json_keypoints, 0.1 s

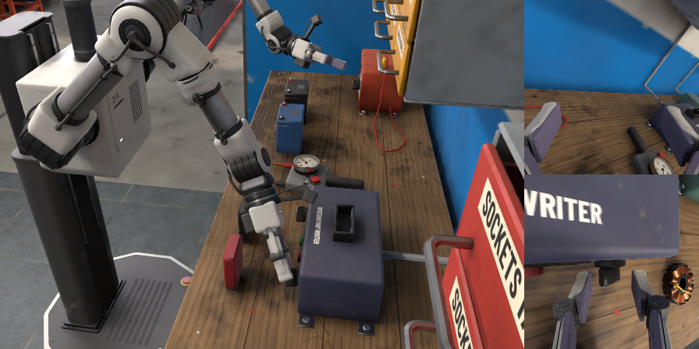R 591 -391 66, 41 -52 -75, 0 -82 57, 41. L 650 271 227, 81 -58 -7, -50 -75 44, 96. Camera 655 -1053 740, -13 82 -56, 99 16 0
{"right": {"points": [542.6, -328.4, 155.5, 591.3, -366.0, 48.0, 591.5, -416.3, 83.3]}, "left": {"points": [552.7, 341.0, 235.6, 621.2, 227.9, 252.3, 679.0, 314.9, 201.8]}}

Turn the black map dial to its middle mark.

{"right": {"points": [542.7, -327.6, 155.1, 591.5, -381.7, 59.2, 591.5, -399.2, 71.5]}, "left": {"points": [552.7, 341.3, 235.5, 621.1, 228.1, 252.3, 679.0, 315.2, 201.9]}}
